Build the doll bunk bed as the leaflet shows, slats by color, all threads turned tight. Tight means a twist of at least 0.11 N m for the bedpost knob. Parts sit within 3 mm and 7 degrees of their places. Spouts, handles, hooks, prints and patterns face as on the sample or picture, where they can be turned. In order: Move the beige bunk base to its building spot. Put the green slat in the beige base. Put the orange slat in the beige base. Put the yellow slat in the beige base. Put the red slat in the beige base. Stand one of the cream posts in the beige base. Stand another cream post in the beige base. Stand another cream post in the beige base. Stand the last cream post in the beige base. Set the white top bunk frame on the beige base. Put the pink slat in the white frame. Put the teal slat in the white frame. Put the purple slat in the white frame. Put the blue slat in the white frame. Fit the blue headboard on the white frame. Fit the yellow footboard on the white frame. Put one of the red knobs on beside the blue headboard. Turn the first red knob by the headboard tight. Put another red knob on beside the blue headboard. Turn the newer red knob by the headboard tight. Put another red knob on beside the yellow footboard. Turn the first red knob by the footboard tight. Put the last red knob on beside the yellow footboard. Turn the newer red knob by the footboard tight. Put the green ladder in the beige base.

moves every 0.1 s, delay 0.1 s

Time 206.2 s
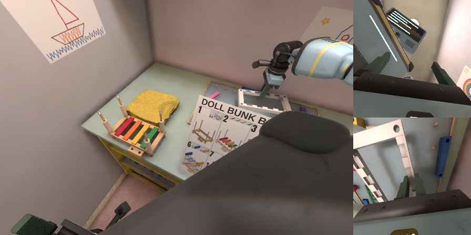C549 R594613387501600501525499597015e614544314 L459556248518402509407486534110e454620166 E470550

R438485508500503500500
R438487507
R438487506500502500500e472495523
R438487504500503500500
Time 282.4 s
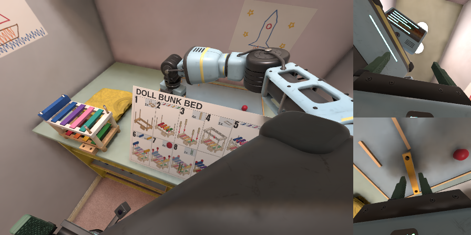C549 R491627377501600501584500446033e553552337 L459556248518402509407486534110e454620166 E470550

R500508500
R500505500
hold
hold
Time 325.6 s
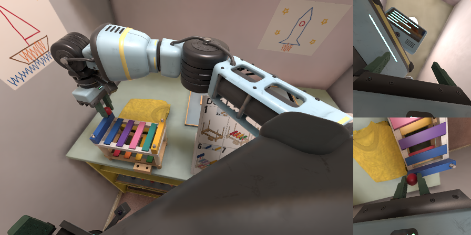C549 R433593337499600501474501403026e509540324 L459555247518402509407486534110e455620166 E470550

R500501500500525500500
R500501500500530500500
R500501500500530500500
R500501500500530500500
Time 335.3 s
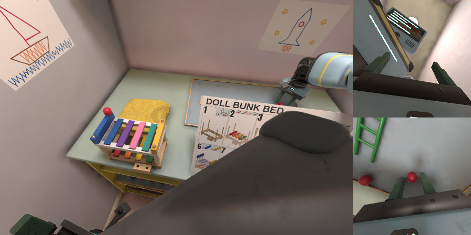C549 R633631384501600501444500583042e612548315 L459556248518402509407486534110e454620166 E470550

R500504500
hold
hold
R500500500500500500460
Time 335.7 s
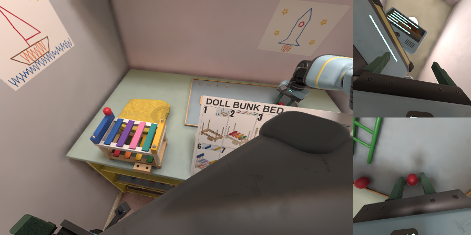C549 R633632384501600501445500583042e612549315 L459556248518402509407486534110e454620166 E470550

R500500500500500500460
R500500500500500500464
hold
hold
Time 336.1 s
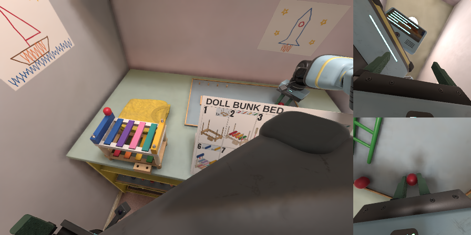C549 R633632384501600501445500583026e612549315 L459556248518402509407486534110e454620166 E470550

hold
R487497501500496500500
R472494502500492500500
R455490503500487500500
R443488503500484500500
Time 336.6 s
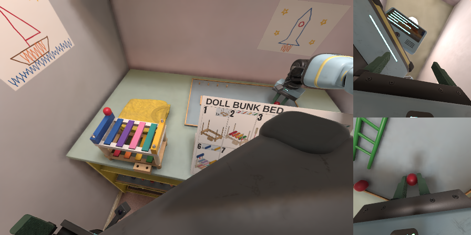C549 R622630385501600501435500576026e614546313 L459556248518402509407486534110e454620166 E470550

R437487504500482500500
R436487504500481500500
R435487504500481500500
R436487503500481500500e485494515
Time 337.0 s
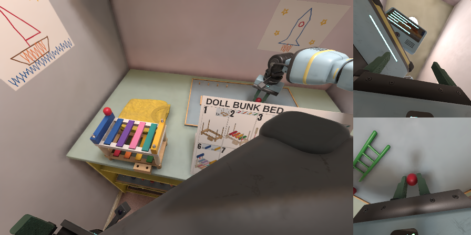C549 R594625386501600502417500556026e612544315 L459556248518402509407486534110e454620166 E470550

R436487504499481501500
R436487504499481501500
R436488503500482500500
R436487502500482500500
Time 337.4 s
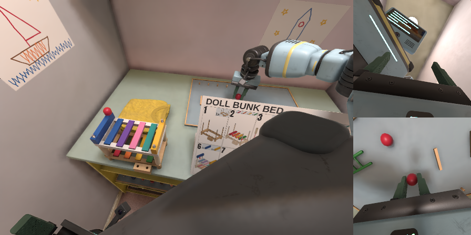C549 R566619388501600501405500531026e602542323 L459556248518402509407486534110e454620166 E470550

R436487500500481500500e469492519
R436486497500480500500e468492518
R436485494500480500500e468494516
R437487489500480500500e467496515
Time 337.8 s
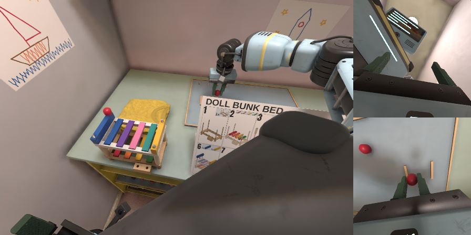C549 R539613387501600501400501502026e588540331 L459556248518402509407486534110e455620166 E470550

R438486486500480501500e467494513
R439486482500480501500e467493511
R440486478500480500500
R441485475500480500500
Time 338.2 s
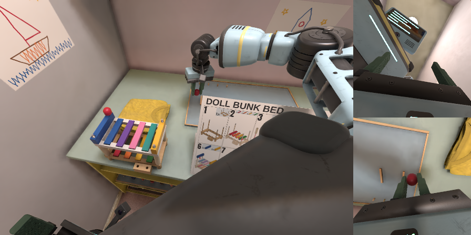C549 R512607379500600502404500472026e574537335 L459556248518402509407486534110e454620166 E470550

R443486471500480500500
R445487467500481500500
R447487464500481500500e464491503
R449487461499481500500e464490501
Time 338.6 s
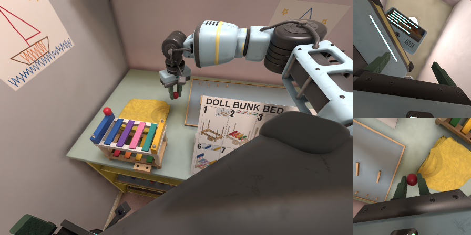C549 R488601365500600502416501445026e559534337 L459556248518402509407486534110e454620166 E470550

R451486460499481501500
R452487458500481501500
R453487457500481500500
R453487457500481500500
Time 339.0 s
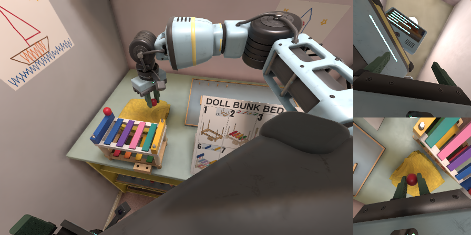C549 R467595347499600501435501424026e543531336 L459556248518402509407486534110e454620166 E470550

R452487457500482500500e457493490
R452487457500482500500e454492486
R452487458500481500500e454494483
R452487458500481501500e453496480
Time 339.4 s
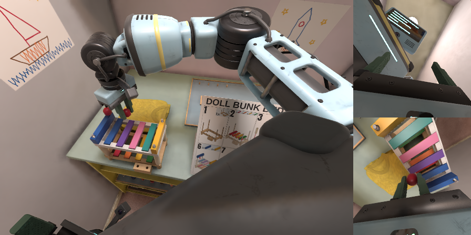C549 R446590329499600501459501409026e523528330 L459556248518402509407486534110e454620166 E470550

R454490459500482500500e454497476
R458491462500484501500
R472503475500489501500
R487513488500495500500
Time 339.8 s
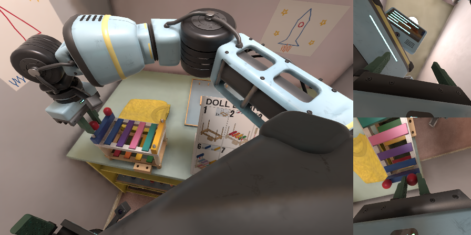C549 R429588313499600501481501402026e506529321 L459556248518402509407486534110e455620167 E470550

R496510497
hold
hold
hold
hold
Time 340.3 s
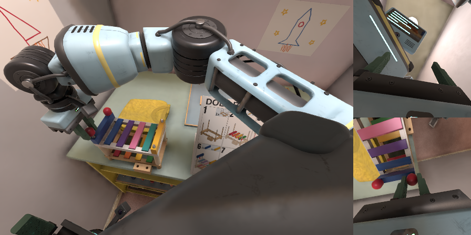C549 R428590312499600501482501402026e505530320 L459556248518402509407486534110e454620166 E470550

hold
R500500501500499500500
hold
R500500500500500500500
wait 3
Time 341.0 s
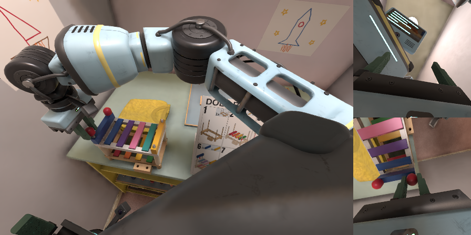C549 R428590312499600501482501402026e505530320 L459556248518402509407486534110e454620166 E470550

R500501500
R501502500
R501504500
R500505500
R500505500
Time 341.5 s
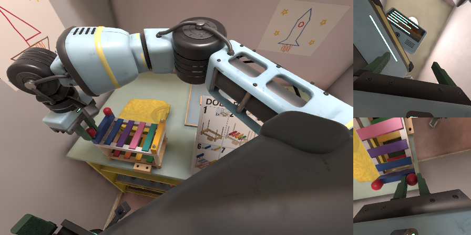C549 R428592312499600501482501402026e505531321 L459556248518402509407486534110e454620166 E470550

R500504500
R500504500
R500505500
hold
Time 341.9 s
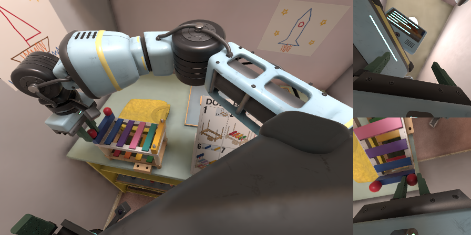C549 R428593313499600501482501402026e505532321 L459556248518402509407486534110e454620166 E470550

R500500500
hold
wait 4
R500500500500516499500
R500501500500532499500
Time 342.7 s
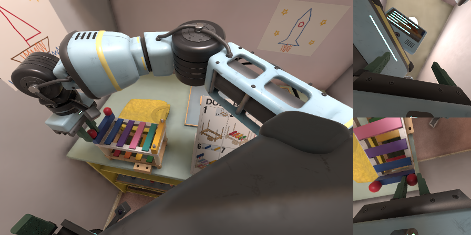C549 R428593313499600501480501402026e504532320 L459556248518402509407486534110e454620166 E470550

R500501500500543500500
R500501500500550500500
R500501500500553500500
R500501499500554500500
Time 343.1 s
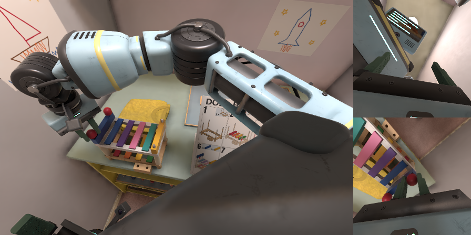C549 R428593313500600501423500436026e504531320 L459556248518402509407486534110e454620166 E470550

R500501499500554500500
R500501499500554500500e499493498
R500501499500553500500
R500501499500553500500
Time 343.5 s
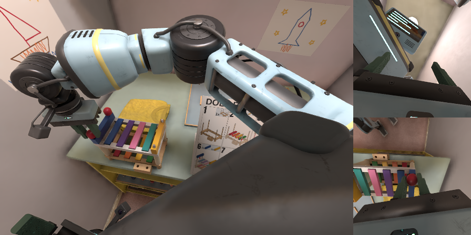C549 R428593313500600501401500510026e504529319 L459556248518402509407486534110e454620166 E470550

R500501500500554500500
R500501500500554500500
R500501499500554500500
R500501499500554500500e499493498
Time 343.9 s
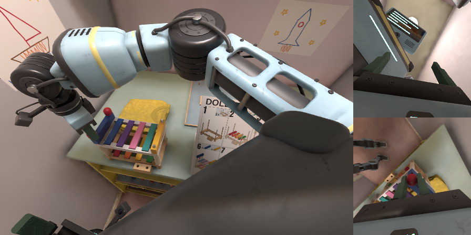C549 R428593313500600501438499578026e504527319 L459556248518402509407486534110e454620166 E470550

R500501499500553500500
R500501500500553500500
R500501500500554500500
R500501499500554500500
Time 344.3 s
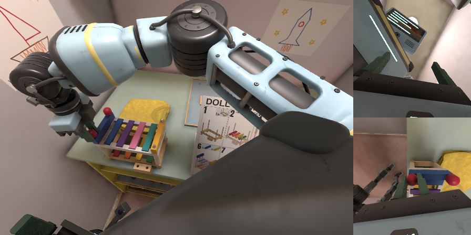C549 R428593312500600501512499599026e503524318 L459556248518402509407486534110e454620166 E470550

R500501499500554500500e498491496
R500501499500554500500
R500501499500553500500
R500501499500553500500
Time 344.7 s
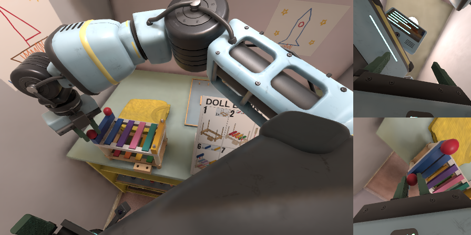C549 R428593312499600501580500560026e503520317 L459556248518402509407486534110e454620166 E470550

R500501500500554500500
R500502500500554500500
R500502499500554500500
R500502499500554500500
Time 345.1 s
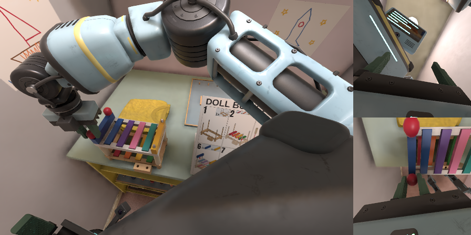C549 R428593313499600501599501485026e502517315 L459556248518402509407486534110e454620166 E470550

R500502499500553500500e496489493
R500502499500552500500
R500502499500545500500
R501502500500535500500
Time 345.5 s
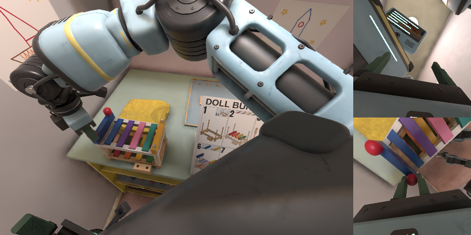C549 R428593313499600501560502420026e501513312 L459556248518402509407486534110e454620166 E470550

R501502499500519499500
hold
R500502499500501500500
R500502499499500500500
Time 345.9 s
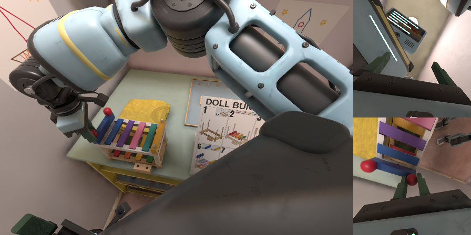C549 R428593313499600502539502408026e500512311 L459556248518402509407486534110e454620166 E470550

hold
hold
R500500500500500500500
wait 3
R500500500500500500510
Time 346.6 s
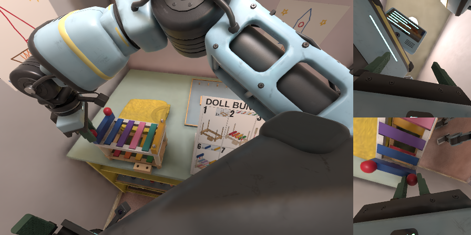C549 R428593313499600501538501407026e500512311 L459556248518402509407486534110e454620166 E470550

R500500500500500500509
hold
hold
R500500500500498500500
R500501500500485500500
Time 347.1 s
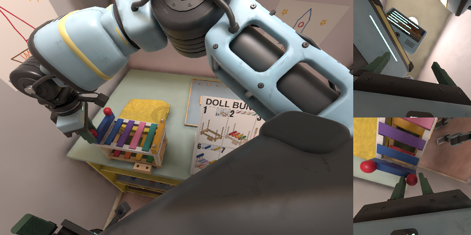C549 R428593313499600501538501408035e500512311 L459556248518402509407486534110e454620166 E470550

R500501500500469500500
R500501500500455500500
R500501500500446500500
R500500500500442500500
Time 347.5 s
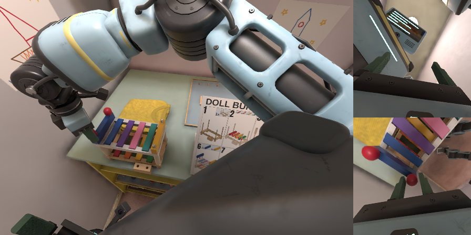C549 R428594313499600501578501438035e502516314 L459556248518402509407486534110e454620166 E470550

R500500500500441500500
R500500500500441500500
R500500500500441500500
R500500500500441500500
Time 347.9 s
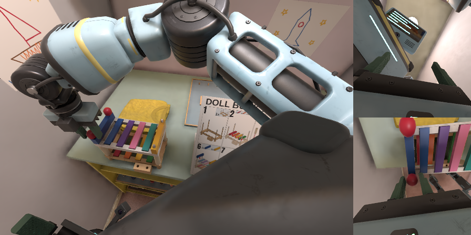C549 R428594312499600501598501520035e503521317 L459556248518402509407486534110e454620166 E470550

R500500500500441500500e502506503
R500500500500441500500
R500500500500440500500
R500500500500441500500
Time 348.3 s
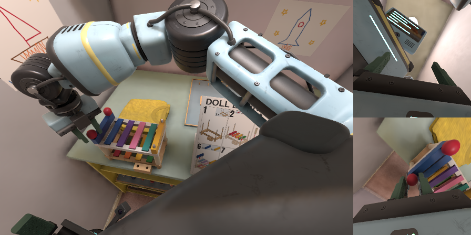C549 R428594313500600501547499588035e503524318 L459556248518402509407486534110e454620166 E470550

R500500500500441500500
R500500500500441500500
R500501500500441500500e502505502
R500500500500441500500
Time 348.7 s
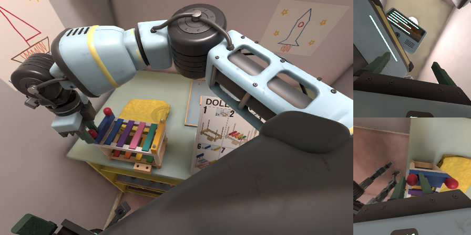C549 R428594312500600501462499592035e504527319 L459556248518402509407486534110e454621166 E470550

R500499500500441500500
R500500500500441500500
R500500500500441500500
R500500500500449500500
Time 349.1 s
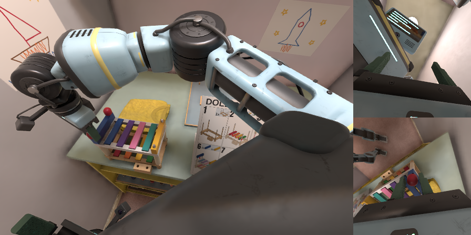C549 R428594312499600501405499530035e504530320 L459556248518402509407486534110e454620166 E470550

R500500500500459500500e500500500
R500500500500472500500
R500500500500484500465
R500501500500493500500
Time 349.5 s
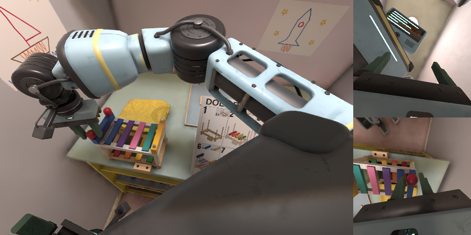C549 R428593312499600501403499477035e504530320 L459556248518402509407486534110e454620166 E470550

hold
hold
R500500500500500500500
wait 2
R500500500500516500500
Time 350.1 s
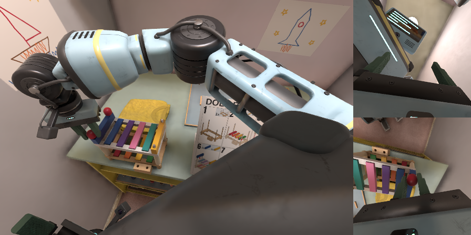C549 R428594312499600501404500473026e504530320 L459556248518402509407486534110e454620166 E470550

R500500500500533500500
R500500500500544500500
R500500500500551500500
R500500500500554500500
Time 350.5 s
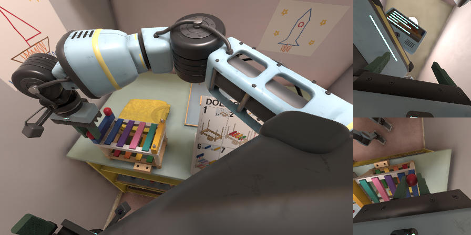C549 R428594312499600501405499533026e504529320 L459556248518402509407486534110e454620166 E470550

R500501500500555500500
R500501500500555500500e500493498
R500501500500554500500
R500501500500554500500
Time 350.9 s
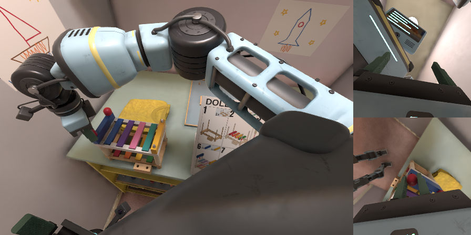C549 R428594313499600501458499591026e504526319 L459556248518402509407486534110e454620166 E470550

R500501500500555500500
R500501500500555500500
R500501499500555500500e499490496
R500501499500555500500
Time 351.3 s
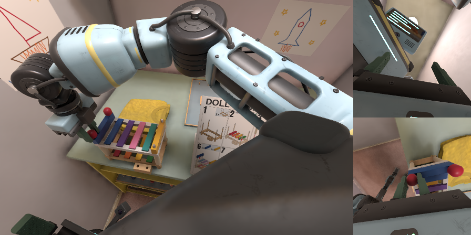C549 R428594313499600501538499593026e503524318 L459556248518402509407486534110e454620166 E470550

R500501499500554500500
R500501499500554500500
R500501499500555500500
R500501499500555500500
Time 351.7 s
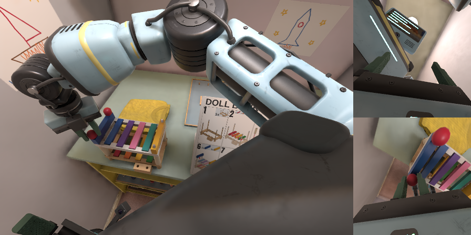C549 R428594313499600501593500536026e503521316 L459557248518402509407486534110e454621166 E470550

R500501499500555500500
R500501499500554500500
R500501499500554500500
R500501499500555500500
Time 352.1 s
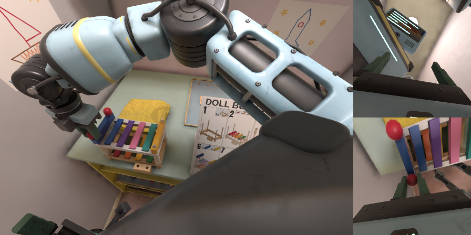C549 R428594313499600501591501458026e502517315 L459556248518402509407486534110e454621166 E470550

R500501499500553500500e496489493
R500501499500545500500
R500501500500535500500
R500501500500520500500
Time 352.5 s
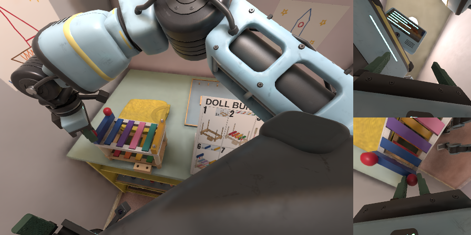C549 R428594313499600501545501411026e501513312 L459556248518402509407486534110e454620166 E470550

R500501499500507500500
hold
hold
R500500500500500500500
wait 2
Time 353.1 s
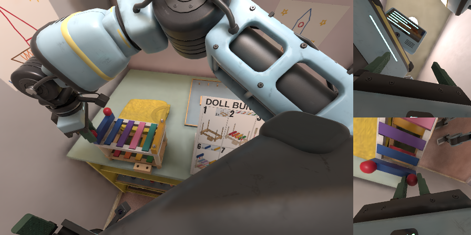C549 R428594313499600501538501408026e501513312 L459556248518402509407486534110e454620166 E470550

hold
R500500500500500500510
R500500500500500500509
hold
hold
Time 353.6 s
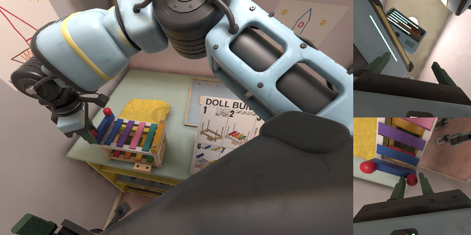C549 R428594312499600501538501408035e501513312 L459556248518402509407486534110e454620166 E470550

R500500500500493500500
R500501500500477500500
R500501500500461500500
R500500500500450500500
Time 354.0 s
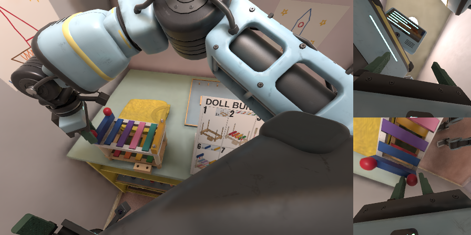C549 R428594312499600501558501419035e501515313 L459556248518402509407486534110e454621166 E470550

R500500500500444500500
R500500501500441500500
R500500500500441500500
R500500500500441500500
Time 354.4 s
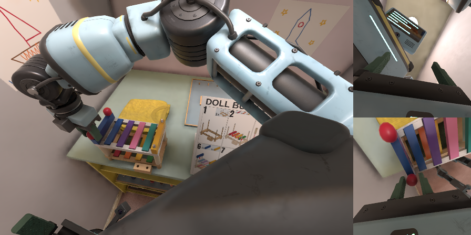C549 R428594313499600501599501488035e502520316 L459556248518402509407486534110e454620166 E470550

R500500500500441500500
R500500501500441500500e502506503
R500500500500440500500
R499500500500440500500
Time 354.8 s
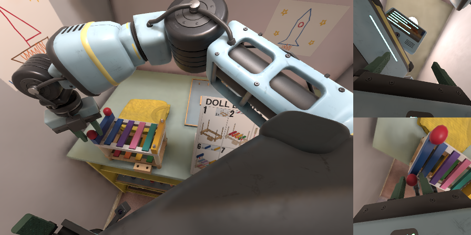C549 R428594313500600501573500569035e503523318 L459556248518402509407486534110e454620166 E470550

R500500500500441500500
R500500500500441500500
R500500500500441500500
R500500500500440500500e501505502
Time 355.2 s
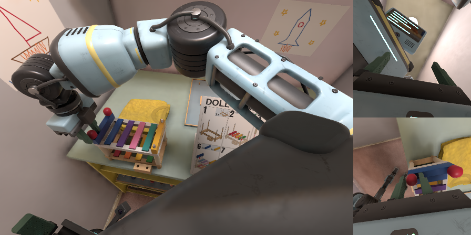C549 R428594313500600501493499600035e504527319 L459556248518402509407486534110e454620166 E470550

R500500500500440500500
R500500500500441500500
R500500500499441500500
R500500500500441500500
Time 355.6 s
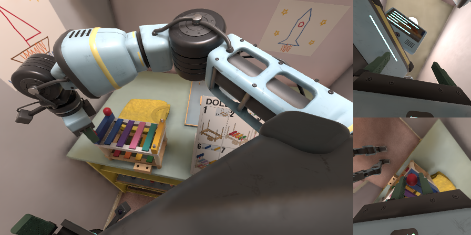C549 R428594312500600501419499558035e504529320 L459556248518402509407486534110e454620166 E470550

R500500500500444500500e500502500
R500500500500453500500
R500500500500465500500
R500501500500479500500
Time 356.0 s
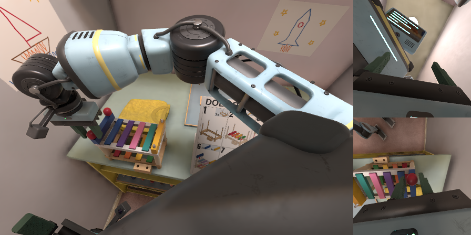C549 R428594313499600501401499486035e504531320 L459557248518402509407486534110e454621167 E470550

R500499500500489500465
R500500500
R500500500500499500500
hold
